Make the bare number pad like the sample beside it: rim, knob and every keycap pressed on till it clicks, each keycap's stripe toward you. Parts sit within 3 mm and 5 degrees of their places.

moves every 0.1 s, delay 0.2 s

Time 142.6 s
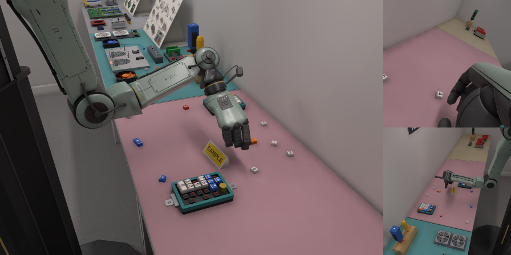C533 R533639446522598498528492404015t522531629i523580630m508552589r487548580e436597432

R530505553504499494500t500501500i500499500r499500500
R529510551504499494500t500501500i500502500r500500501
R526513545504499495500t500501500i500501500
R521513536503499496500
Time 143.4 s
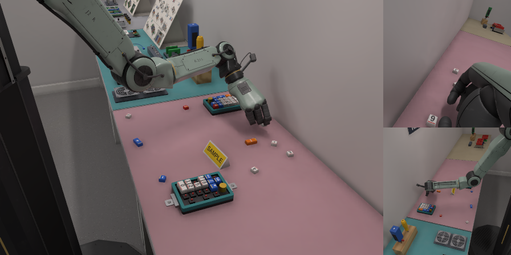C533 R556646484536593507530496405014t522533629i523580631m508552590r487548580e457584454

R500500499
hold
R501501500t500502500i500497500
R503504501t500503500i500498500
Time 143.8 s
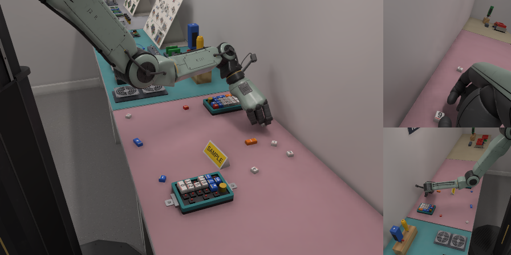C533 R556647485536593508530496405014t522533629i523580631m508552590r487548580e457584454

R504507501t500502499i500498499m500500499r500500499
R504510501t500501500i500498500
R503510501t500501500i500499500
R501507500i500498500
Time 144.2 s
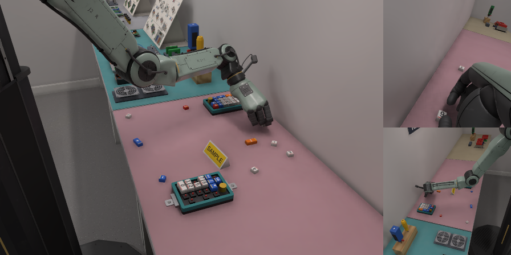C533 R557649486536593508530496405010t522535628i523578630m508552590r487548580e459583455

R500504499m500500501
Rt500499500i500499500
R500500500t500502499i500497499m500500499r500500499
Rt500501500i500499500m499500500r500500501
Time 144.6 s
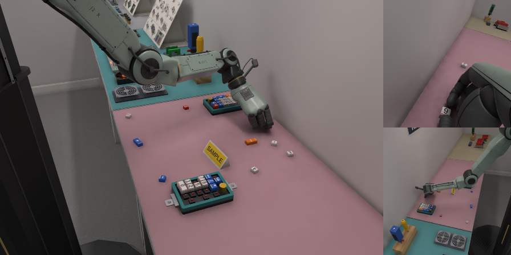C533 R558652486536593508530496405009t522536628i524576630m508552590r487548579e460582455

Ri500499500r500500501
Ri500499501m500500501r500500501
Rt500504500i501496500
Rt500504500i501495500
Ri501495500
Rt500498500i499500500
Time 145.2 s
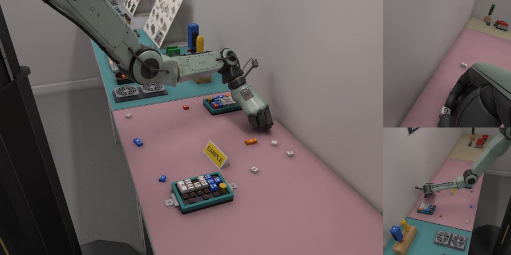C533 R558652486536593508531496405003t522540628i524571631m508552590r487548580e460582455

Rt500501499i500498499m500500499r500500499
Rt500503498i500496497m500500496r500500497
Rt500506498i501494497r500500496
R500498500m500500496
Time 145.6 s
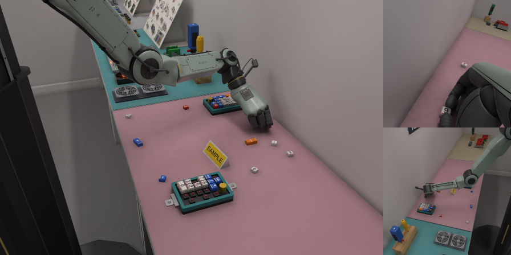C533 R558652486536593508531496405003t522539628i524571631m508552588r487548579e460582455

R500494500m500500496r500500496
R500488500m500500496
R500481500t501507497m500500496r500500497
R500475500m500500496r500501497
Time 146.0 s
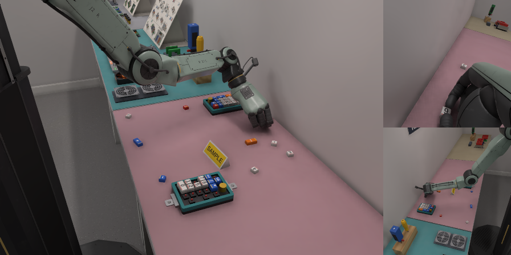C533 R558649486536593508531496405003t522539629i524570630m508552583r487548574e459582455

R500475500
R500480500m500500496r500501497
R500489500
Rm500501497r500501497
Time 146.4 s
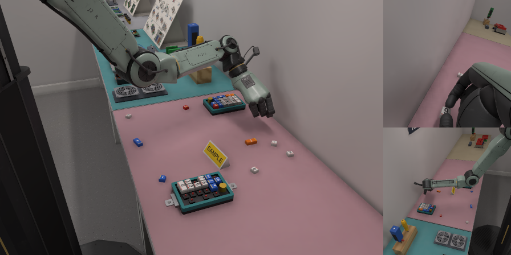C533 R558639486536593508531497405003t522539629i524570630m508552579r487549571e458583454

hold
R500500500500500499500
Rm500501500r500502499
hold
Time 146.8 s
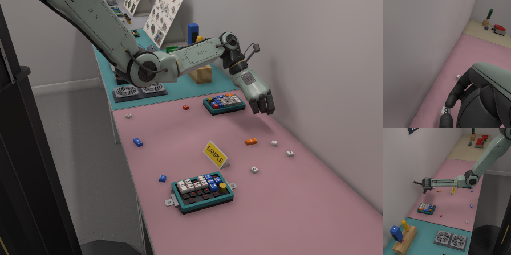C533 R558638486537593508531496405004t522539629i524570630m508553576r487550568e458584454

B499500500
B493500500
B484500500
B473500500
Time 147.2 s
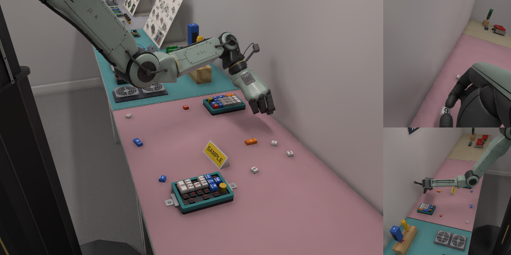C533 R557638486537593508531496405004t522539629i524570630m508554576r487552567e457584454

B464500500
B456500500
B450500500
B446500500
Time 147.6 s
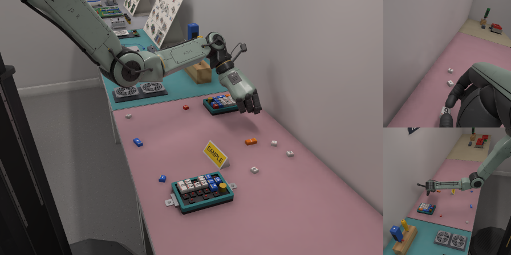C533 R542638488537593508531496405004t522539629i524570630m508554576r487552567e442584456

B444500500
B443500500
B443500501
B446500501
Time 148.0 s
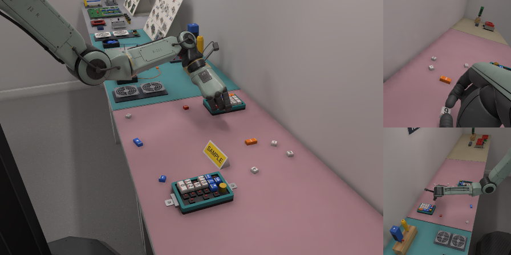C533 R517638492537593508531496405004t522539629i524570630m508554576r487552567e417584460

B451500500
B458500500
B466500500
B475500500
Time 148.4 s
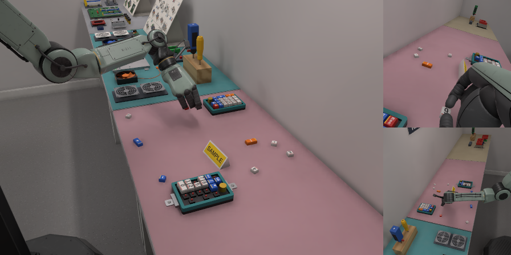C533 R495638495537592508531496405004t522539629i524570630m508554576r487552567e395584463

B485500500
hold
hold
R502502498500499500500 B500500500
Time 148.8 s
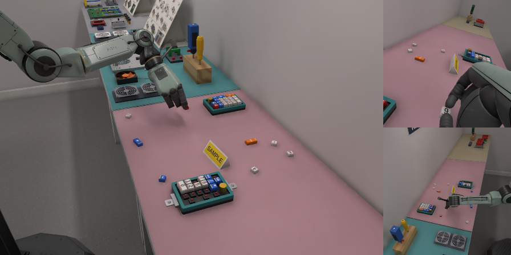C533 R487638496537592508531496405004t522539629i524570630m508554576r487552567e388584464

R503504488500495500500
R503505476499489500500
R506503462499483499500
R509501451499479499500
